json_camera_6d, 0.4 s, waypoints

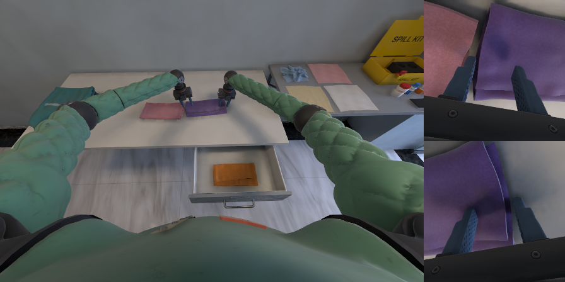R 82 -255 1077, -15 55 82, 98 1 18, 47. L -166 -248 1037, 16 52 84, 98 -20 -7, 47. Base. Head 0 56. Camera 1580, 0 -55 -84
{"right": {"position": [0.082, -0.255, 1.077], "rotation": [-0.095, -0.833, 0.546, 0.983, 0.006, 0.181], "gripper": 0.047}, "left": {"position": [-0.166, -0.248, 1.037], "rotation": [-0.129, -0.829, 0.544, 0.978, -0.196, -0.067], "gripper": 0.047}, "base": [0.000, 0.000, 0.000], "head": [-0.001, 0.979]}

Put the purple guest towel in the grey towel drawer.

{"right": {"position": [0.080, -0.252, 1.081], "rotation": [-0.097, -0.833, 0.544, 0.980, 0.016, 0.199], "gripper": 0.036}, "left": {"position": [-0.166, -0.248, 1.037], "rotation": [-0.129, -0.829, 0.544, 0.978, -0.195, -0.067], "gripper": 0.047}, "base": [0.000, 0.000, 0.000], "head": [0.000, 0.978]}
